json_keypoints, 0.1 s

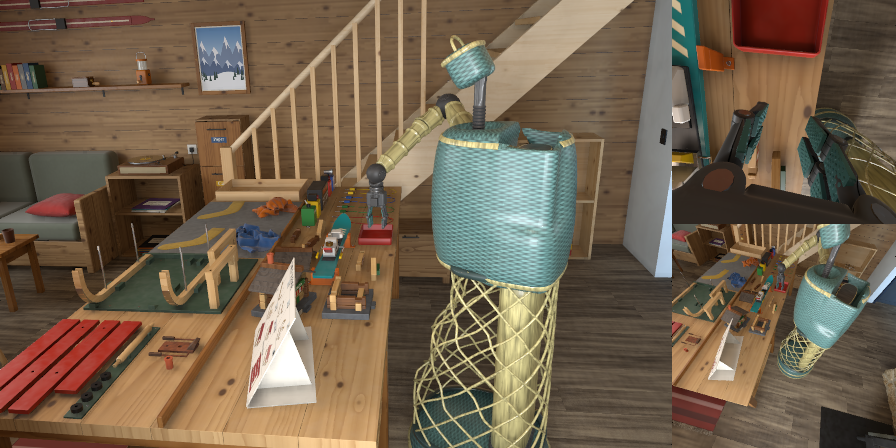R 564 -269 149, 0 -1 -100, -99 -16 0, 51. Base. Camera -452 1857 951, 47 -82 -32, -87 -49 -4
{"arm": {"points": [563.2, -267.1, 269.4, 598.9, -263.0, 149.4, 528.4, -274.7, 149.3]}, "base": [0.0, 0.0, 0.000]}

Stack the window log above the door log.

{"arm": {"points": [562.5, -268.5, 269.4, 598.3, -264.2, 149.5, 527.9, -275.9, 149.3]}, "base": [0.0, 0.0, 0.027]}
